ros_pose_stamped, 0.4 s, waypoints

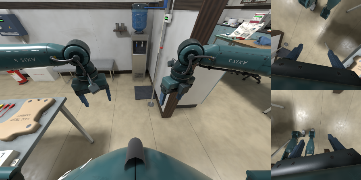R 384 -157 192, 1 0 -100, 33 -94 0, 80. L 379 164 191, 1 0 -100, -35 94 0, 86. Base. Head 0 42. Camera 113 0 495, 74 0 -67, 0 -100 0
right_pose: {position: {x: 0.3838, y: -0.1571, z: 0.1922}, orientation: {x: -0.986, y: -0.169, z: -0.003, w: 0.000}}
right_gripper: {position: 0.0801}
left_pose: {position: {x: 0.3786, y: 0.1640, z: 0.1913}, orientation: {x: -0.178, y: 0.984, z: -0.002, w: 0.003}}
left_gripper: {position: 0.0856}
base: {forward: 0.0000, left: 0.0000, turn_left: 0.000}
head: {pan: -0.001, tilt: 0.733}

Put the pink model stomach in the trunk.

right_pose: {position: {x: 0.3838, y: -0.1573, z: 0.1922}, orientation: {x: -0.986, y: -0.169, z: -0.004, w: 0.001}}
left_pose: {position: {x: 0.3783, y: 0.1641, z: 0.1915}, orientation: {x: -0.178, y: 0.984, z: -0.001, w: 0.003}}
base: {forward: 0.0457, left: 0.0136, turn_left: 0.065}
